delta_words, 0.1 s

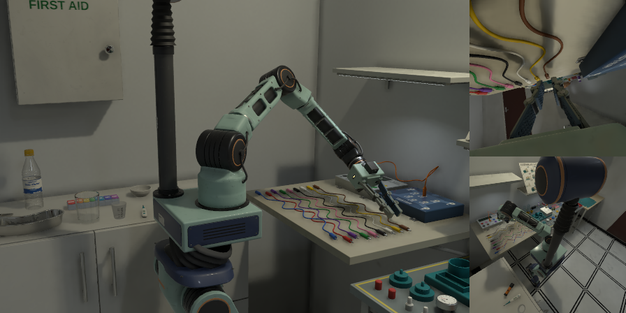R 486 510 1447, 38 53 -76, 90 0 44, 21. Base. Camera 555, 0 23 97, 100 0 0

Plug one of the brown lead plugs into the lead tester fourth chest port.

R right 9 down 5 near 16 cw 1
